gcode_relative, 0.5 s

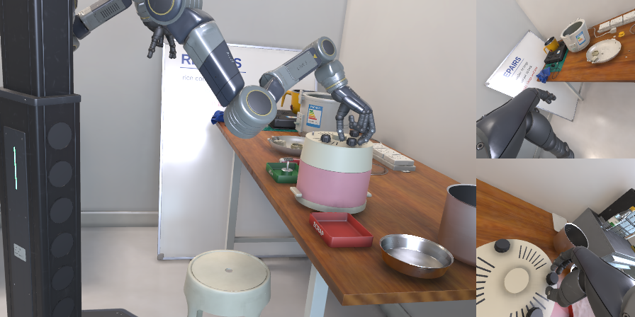R 425 -545 213, 1 1 -100, 28 -96 0, 32, tips 15 23 124, 23 70 126, 6 70 125, -10 40 66, -21 40 59. L 513 217 348, 0 0 -100, -100 0 0, 96, tips 15 12 123, 23 -106 124, 6 -106 125, -10 -40 66, -21 -39 60. Base. Camera -701 -907 460, 81 51 -28, 55 -83 9

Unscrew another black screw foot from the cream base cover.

T1 G91 G1 X0.3 Y0.2 Z-3.1 A-0.3 B0.1 C-16.7 S32.0
T1 M100 (little) 0.4 -0.9 1.6
T2 G91 G1 X-0.1 Y0.2 Z0.0
